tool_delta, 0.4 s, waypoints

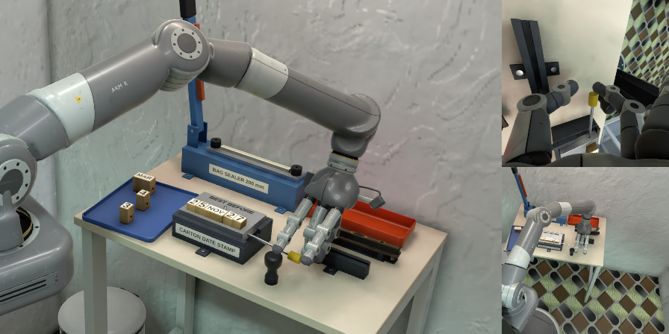R 191 846 1262, -22 91 -35, -47 -41 -78, 24, tips 0 -24 175, 30 123 159, 0 23 178, -30 122 160. Base. Camera 903, 3 46 89, 100 -7 0

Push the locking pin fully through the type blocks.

R497496501500500500501t500500500i500502499m500500500r500502498 B500500500
